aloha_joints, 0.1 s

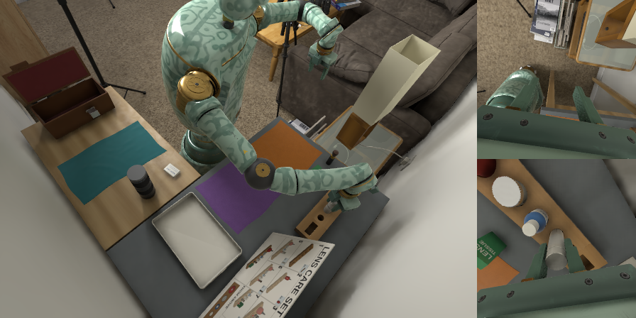R joints 86 32 -74 61 111 -111 -154, 630 -277 89, 0 0 -100, 59 -80 0, 28. L joints 80 60 -61 126 135 -138 -3, 422 281 178, 5 9 -99, 89 -45 0, 60. Torso joints 264. Base. Camera 394 -741 935, -15 51 -85, 93 37 6
[1.404, 1.044, -1.073, 2.199, 2.360, -2.407, -0.046, 0.54, 1.502, 0.554, -1.286, 1.056, 1.937, -1.936, -2.681, 0.25, 0.264, 0.000, 0.000, 0.000]

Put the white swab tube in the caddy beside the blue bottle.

[1.404, 1.044, -1.073, 2.200, 2.360, -2.407, -0.045, 0.55, 1.495, 0.551, -1.284, 1.050, 1.927, -1.927, -2.688, 0.22, 0.264, 0.000, 0.000, 0.000]
